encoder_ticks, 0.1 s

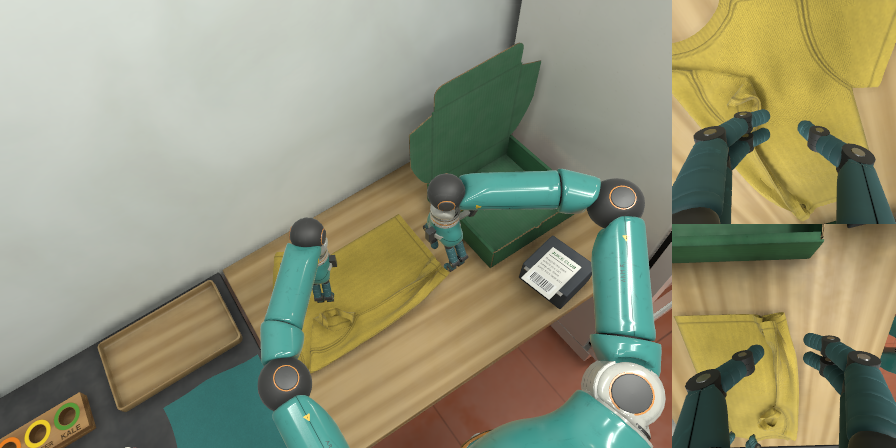R joints 131 73 -90 98 -70 89 52, 526 -216 126, -1 0 -100, -100 1 1, 43, tips 0 -31 146, 12 29 147, -12 29 147. L joints 128 32 -89 50 -74 89 13, 644 42 80, 1 0 -100, 85 -52 1, 30, tips 0 24 146, 12 -23 147, -12 -23 147. Torso joints 366. Base. Camera 76 184 1189, 52 -19 -83, -54 -83 -15
3539,2883,1027,3166,1247,3057,2644,43,0,-31,146,12,29,147,-12,29,147,3500,2417,1038,2617,1207,3058,2193,30,0,24,146,12,-23,147,-12,-23,147,366,0,0,2048

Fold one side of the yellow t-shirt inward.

3520,2863,1013,3148,1231,3028,2638,32,0,-27,144,12,24,146,-12,25,146,3501,2417,1039,2617,1207,3058,2193,30,0,24,146,12,-23,147,-12,-23,147,366,0,0,2048
